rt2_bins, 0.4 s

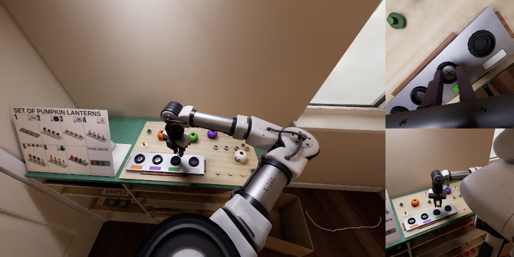R 620 23 960, 1 -2 -100, -64 -77 1, 23. Base. Camera 252 -8 1449, 73 -7 -68, -9 -100 0

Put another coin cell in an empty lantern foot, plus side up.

0 121 140 120 129 129 128 225 128 128 128
